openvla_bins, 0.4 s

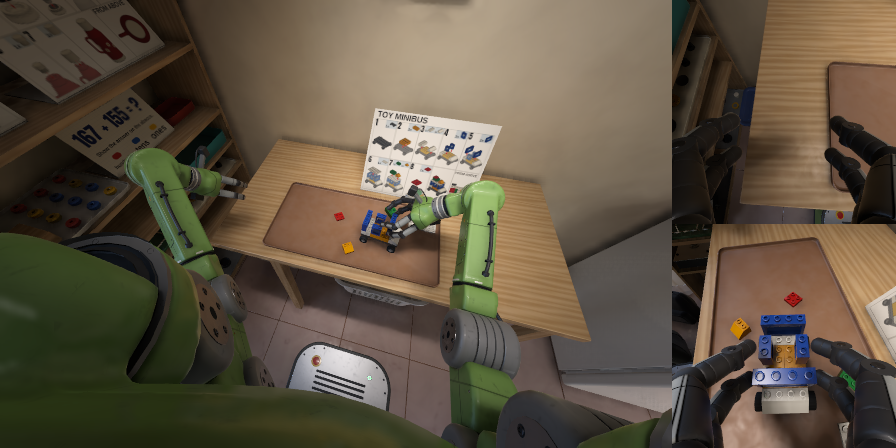R 171 -14 708, -64 18 75, 40 -76 52, 53, tips 18 -34 146, 18 34 146, -18 37 147, -18 -37 147. L -341 -111 711, 12 0 99, 98 18 -12, 88, tips 18 52 147, 18 -51 147, -18 -52 146, -18 52 146. Base. Head 15 56. Camera 697, 0 -56 -83

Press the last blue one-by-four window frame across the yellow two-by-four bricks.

128 133 135 127 128 128 107 128 128 128 128 128 128 128 126 127 128 130 128 128 128 128 128 128 128 178 128 128 128 128 128 128 128 128 128 128 128 128 128 128 128 128 128
